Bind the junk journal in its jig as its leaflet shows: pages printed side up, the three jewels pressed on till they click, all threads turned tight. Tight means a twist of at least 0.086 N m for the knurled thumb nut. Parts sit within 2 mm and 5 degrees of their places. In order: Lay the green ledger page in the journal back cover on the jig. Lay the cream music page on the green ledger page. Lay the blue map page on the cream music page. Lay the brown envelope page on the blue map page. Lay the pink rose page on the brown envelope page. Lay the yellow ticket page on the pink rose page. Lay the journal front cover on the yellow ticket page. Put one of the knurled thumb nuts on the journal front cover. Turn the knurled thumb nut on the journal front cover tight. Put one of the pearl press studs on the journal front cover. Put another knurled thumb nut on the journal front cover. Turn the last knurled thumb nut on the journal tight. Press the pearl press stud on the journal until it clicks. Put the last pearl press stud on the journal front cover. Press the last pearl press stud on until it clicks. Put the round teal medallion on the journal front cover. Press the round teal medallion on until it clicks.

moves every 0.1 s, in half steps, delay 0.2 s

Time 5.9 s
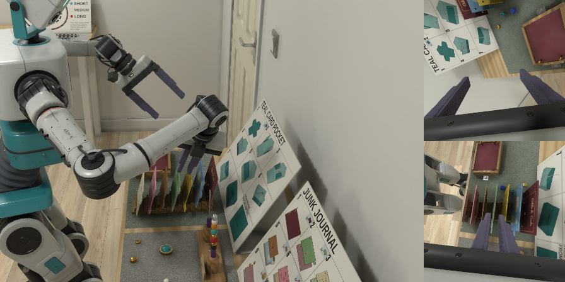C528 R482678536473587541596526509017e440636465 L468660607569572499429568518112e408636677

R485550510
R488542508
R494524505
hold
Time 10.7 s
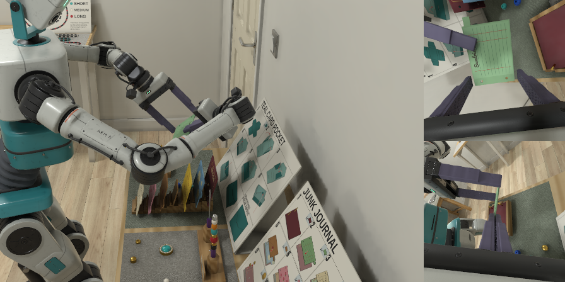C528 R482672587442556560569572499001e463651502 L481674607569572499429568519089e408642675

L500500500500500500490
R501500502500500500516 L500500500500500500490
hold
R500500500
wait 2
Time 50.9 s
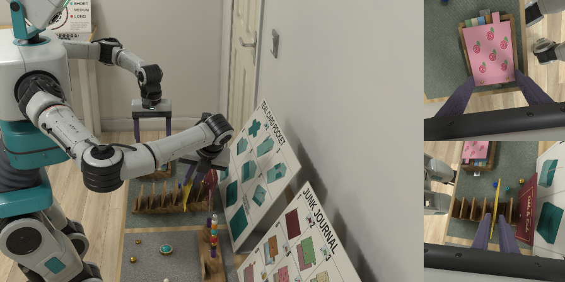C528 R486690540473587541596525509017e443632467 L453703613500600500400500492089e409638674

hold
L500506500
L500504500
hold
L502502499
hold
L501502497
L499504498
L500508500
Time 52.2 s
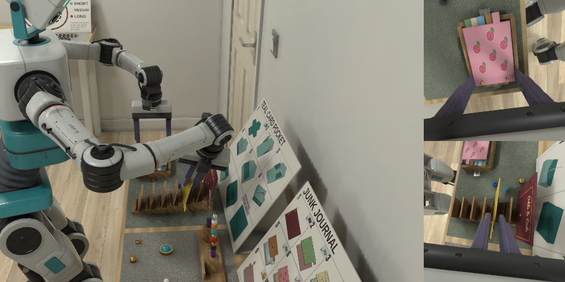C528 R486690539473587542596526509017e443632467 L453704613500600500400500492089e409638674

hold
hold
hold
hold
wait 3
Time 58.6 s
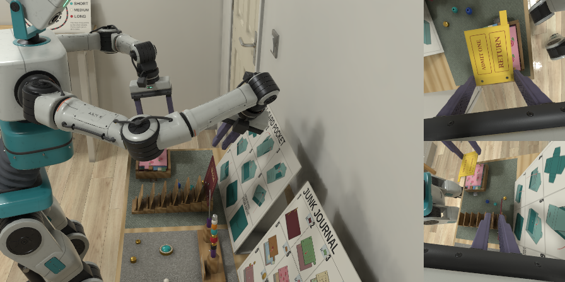C528 R509660539470585543595530507017e462624487 L455686612506600501400506494085e411628674

R497544490498496492500 L489560501
R492536502 L498550501
R494520505 L501528502500500500500
hold
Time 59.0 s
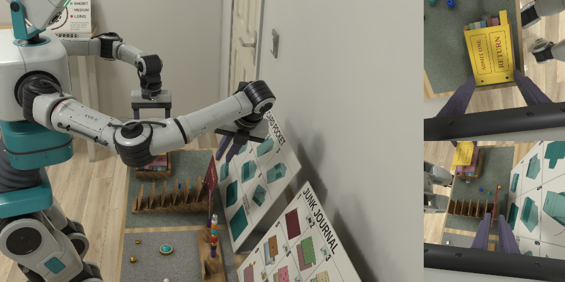C528 R508669537473587541596526509017e459627483 L453698613500600500400500492085e410634674

L500500500
hold
R498504501 L500500500
R495520503 L500502500
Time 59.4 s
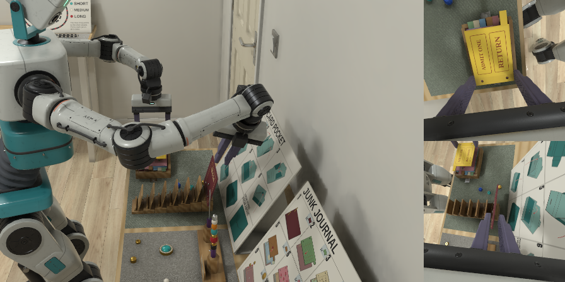C528 R508669538473587541596526509017e458627482 L453698613500600500400500492085e410635674

R490538507 L501506502
R486548512 L501508502
R484552513 L500510500
R485548510 L500510500
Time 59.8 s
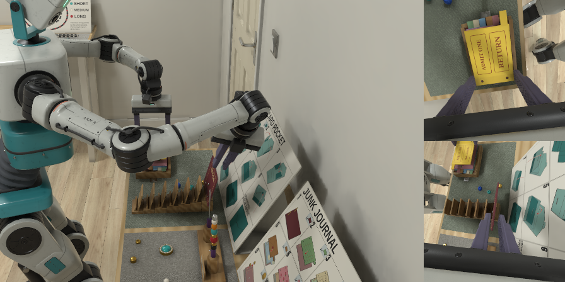C528 R506676539473587541596526509017e457630481 L453699613500600500400500492085e410635674

R488540508 L500512500
R494524505 L500514500
R498508501 L500514500
L498508501
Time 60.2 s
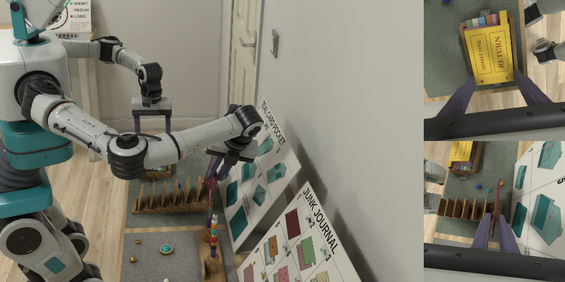C528 R504685541473587541596526509017e455632479 L453703613500600500400500492085e410636674

hold
hold
L500504500
hold
hold
L497502499
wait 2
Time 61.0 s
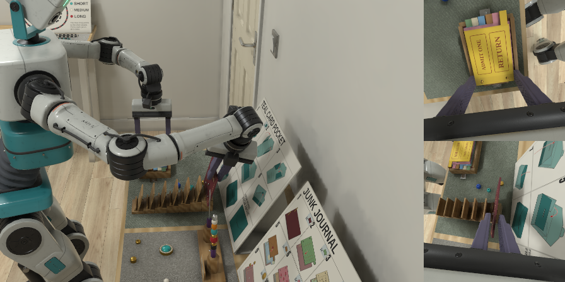C528 R504685541473587542596526509017e455632479 L453703613500600500400500492085e409637674

hold
L500500500
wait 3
R500500500500500500483 L502500499500500500517
hold
hold
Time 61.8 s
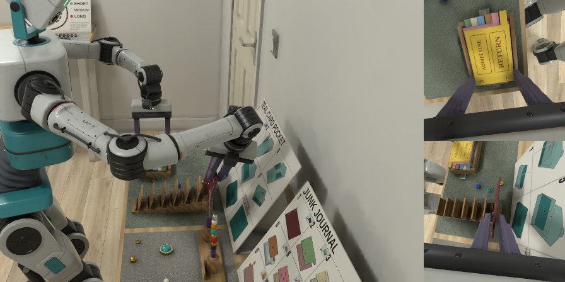C528 R504685541473587542596526509017e455632479 L453703613500600500400500492085e409637674

hold
hold
hold
R503488501 L500486500
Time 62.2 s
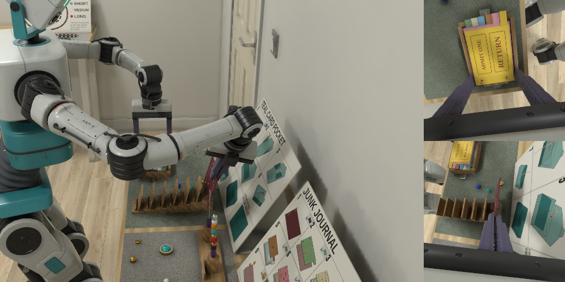C528 R504685541473587542596526509003e455632479 L453703613500600500400500492102e409637674

R510466502 L499462503
R515442508 L503438501500500496500e504474503
R517428520 L513424498501504488500e504468503
R516420532500502500500 L521432496504506482516
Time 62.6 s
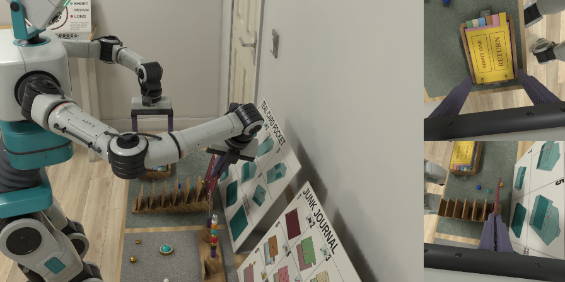C528 R505680541472587542596526509003e457631481 L453697613501600500400501492102e410633675

R515418542 L529452494505508475500
R500438554502502508500 L534468492502510470500
R475474569504506521500 L535474493504512469500
R455504575506510529500 L535474493504512469500
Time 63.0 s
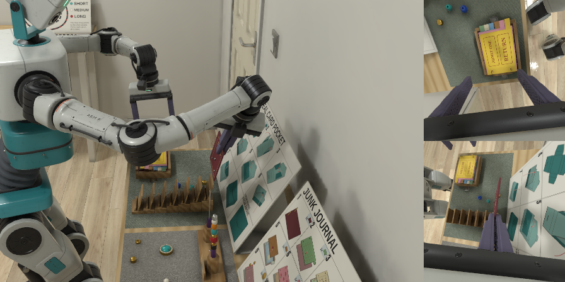C528 R509662549472586542596527508003e463626490 L458684612517599502401517497108e410627676

R447520572508512529500 L533472490504510469500
R446524570509512531500 L532472493504510469500
R447526572509510531500e500526509 L532472493504510469500
R447526572507510532500 L534472492504510469500
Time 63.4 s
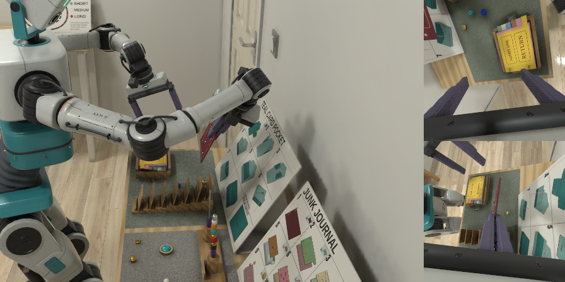C528 R499663565459577548589546503003e465631494 L466678610540591502409540507118e409625677

R448524569507510530500 L533472490504510469500
R453522562507510528500 L529472490503510471500
R461518551507508523500 L525474492503510476500
R475512535505506513500 L516484496503506483500
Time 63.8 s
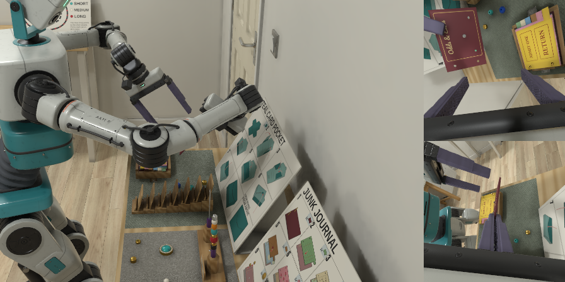C528 R486670583445561557574567500003e465637497 L474671607563577500424563516118e408623679

R489506514501504506500 L506494499
R498500501
hold
hold
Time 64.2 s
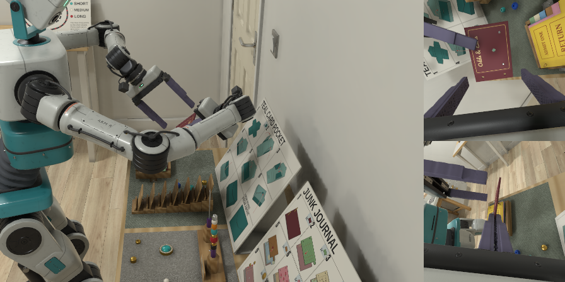C528 R483671587443556560569572498003e465640498 L476669607569572499429568518118e408623679

L507506501500500500492
L516514501
L518518500
L517520498500502500500
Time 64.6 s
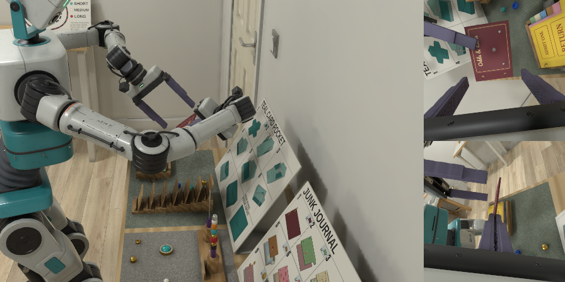C528 R483671587443556560569572498003e465640498 L478670607569572499429568518118e408624679

L515518499
L513512500
L509506500
hold
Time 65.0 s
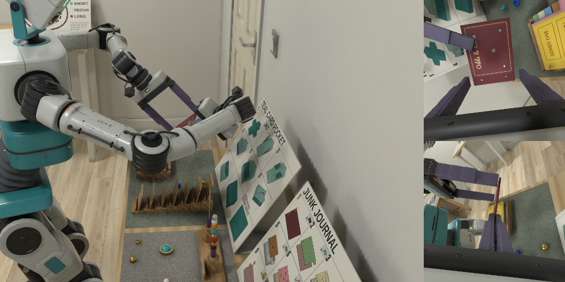C528 R483671587443556560569572498003e465640498 L481674607569572499429568519110e408626678

hold
L500500500500500500460
L500500500500500500460
L500500500500500500460
hold
L500500500500500500460
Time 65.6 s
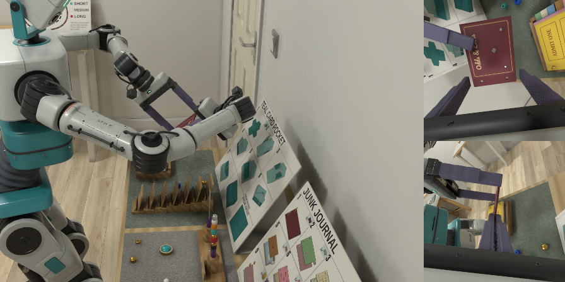C528 R483671587443556560569572498003e465640498 L482674607569572499429568519102e409626678

L500500500500500500490
R500500500500500500514 L500500500500500500490
L500500500500500500490
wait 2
R504498498
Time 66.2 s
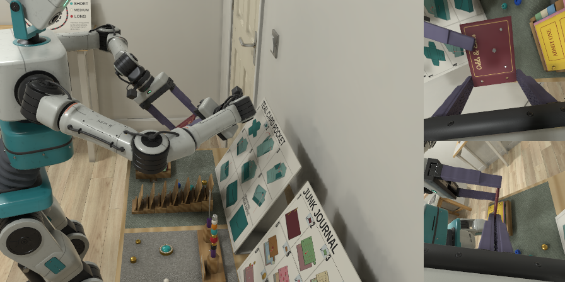C528 R483671587443556560569572498017e465640498 L482674607569572499429568519095e409626678

R517484485
R530470467 L497500499499500503500
R542462445 L486506503497496511500
R543462431 L474512506497492520500
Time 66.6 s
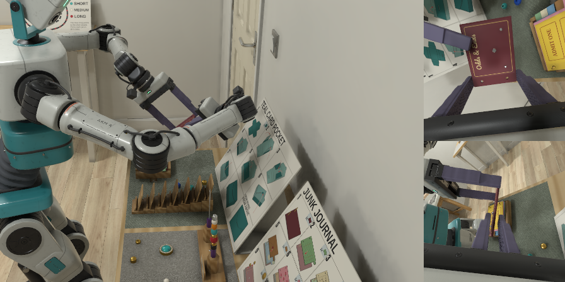C528 R485669585443556560569572499017e465638498 L482674607569573499429568519095e409626678

R534470435 L466516508498490526500
R523480448 L462516508498490530500
R512490471 L460514509496490531500
R503498492 L459514507496488531500
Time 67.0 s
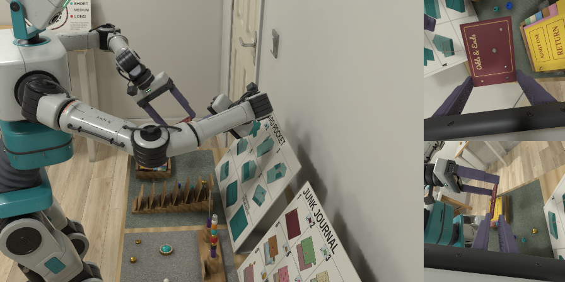C528 R494661570443556560569572499017e466634497 L474678609554584501416553512095e409625677

R498500501500498500500 L459516507496488531500
L459516507496490531500
L459514507496490531500
R500500500 L459514507496488531500
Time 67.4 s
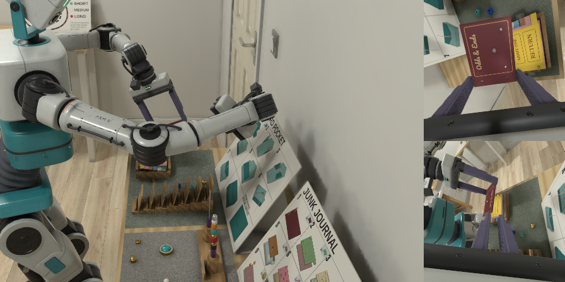C528 R494661569442556560569572499017e466634497 L466681610534594502406534504095e410625676

L458518506496488531500
L461524507495490530500
L469542505497492524500
L478558505499494516500
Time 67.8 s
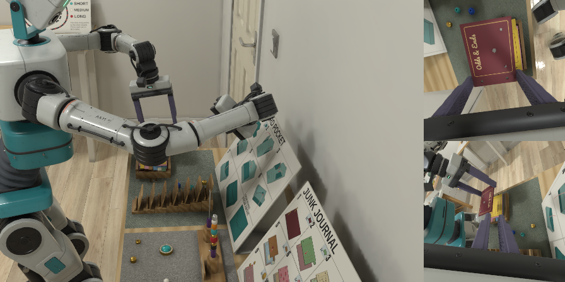C528 R494661569442556559569572499017e466634497 L457684612511599501401511495095e411628675

L487560502499498507500
L496550502
L501528502500500500500
hold
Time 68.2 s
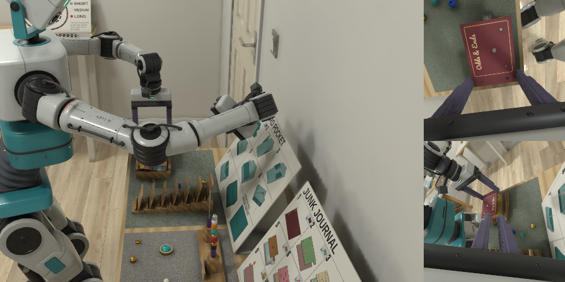C528 R494661569442556559569572499017e466634497 L453696613500600500400500492095e410634674

hold
hold
L500502500
L500506500
L501510502
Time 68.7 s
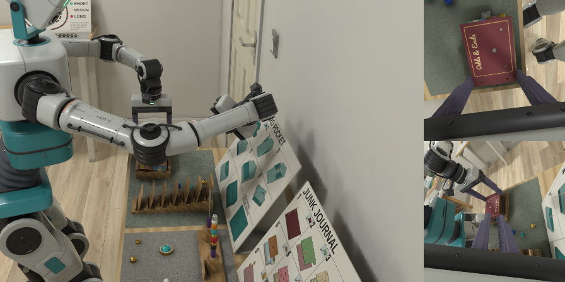C528 R494661569442556559569572499017e466634497 L453698613500600500400500492095e410635674

L501512502
L500516500
L500516500
L499510498
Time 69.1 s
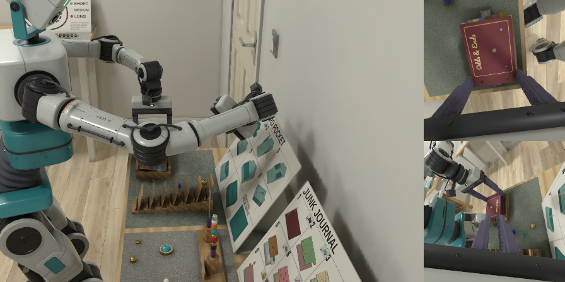C528 R494661569442556559569572499017e466634497 L453701613500600500400500492095e410636674

hold
hold
hold
L500500500500500500517
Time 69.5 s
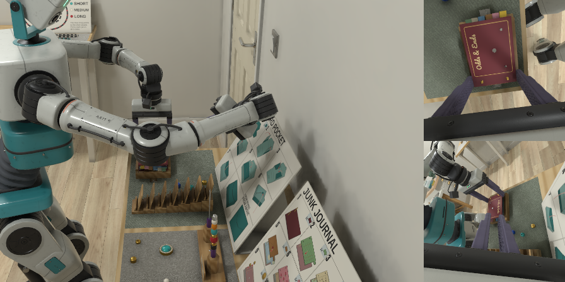C528 R494661569442556559569572499017e466634497 L453703613500600500400500492095e409637674

hold
hold
hold
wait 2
R494506488496502497519 L500484504
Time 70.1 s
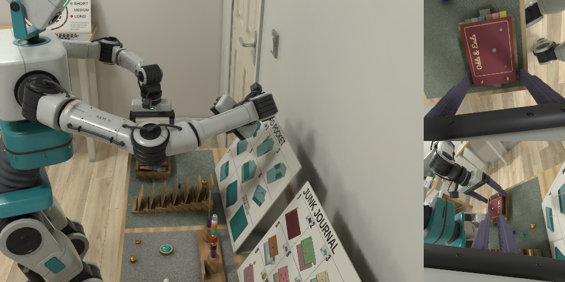C528 R494661569442556559569572499017e466634497 L453703613500600500400500492112e410637674

R483518466491502491500 L500456513500498500500
R469528439484502486500 L500438531498486492460
R461536419479504481500 L502434557497468481460
R454542409477504481500 L501440580494454476460
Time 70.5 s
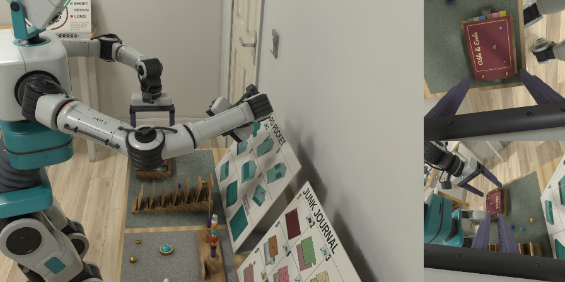C528 R489665559448566555575566491017e461633488 L453693618505600499401505484110e408633678

R452544406477504481500 L502448591493446472460
R454544405476504479500 L502454596492442475460
R454542402474504480500 L502454600492440479464
R453542403474504480500 L499454604492438484500
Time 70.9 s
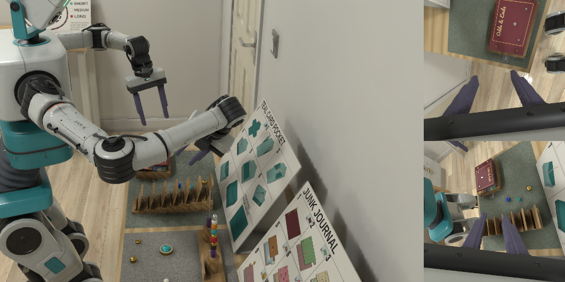C528 R480674541461580545583552479036e445628468 L454682636523597499416519449072e393629695

R453542403474504480500 L495454606488438490500
R454540402475504481500 L494452606486438494500
R454540402475504481500e408454464 L495452608482438496500
R454540402474502480500e405456472 L495452606480442497500
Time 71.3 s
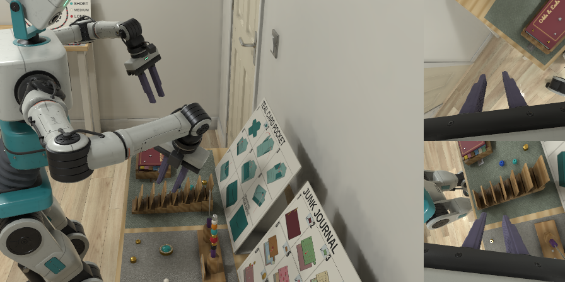C528 R468685516478594526589531466036e425618455 L453670662532595504457518411036e378626705

R454538402474504480500e400454479 L495452601478446496500
R455538404476504479500 L495458588479454495500
R455538408477504481500 L496470567485466497500
R464538424481504485500 L498482539492478497500
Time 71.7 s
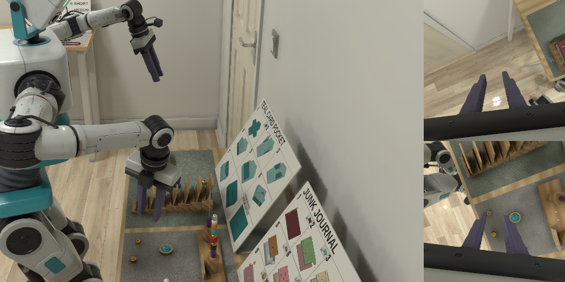C528 R457693495494600508591509460036e402607451 L452660683534594500494502400036e366624710

R475540447489502492500 L501492515
R485532471494500496500
R495514489 L502502499
R499502498
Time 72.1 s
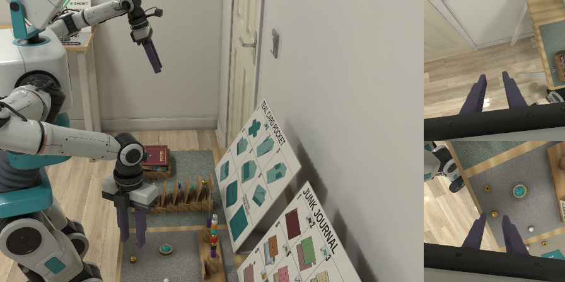C528 R453701485500600501591500458036e392601452 L452659686534594500501500400036e364624711

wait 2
L500500500
R500504500
R500522500
R502540499
